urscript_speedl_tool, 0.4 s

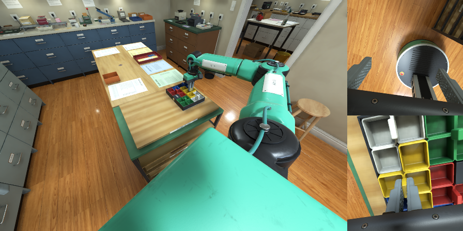R 120 490 687, 0 100 0, -85 0 -53, 7. L -442 314 9, 0 100 0, 73 0 68, 110. Camera 567, 0 75 66, 100 0 0

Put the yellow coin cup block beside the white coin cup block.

speedl(in_tool([-0.001, -0.001, 0.024, 0.00, 0.00, 0.00]), a=5) # right
rq_move(255) # right
speedl(in_tool([0.000, 0.000, 0.000, 0.00, 0.00, 0.00]), a=5) # left
rq_move(0) # left
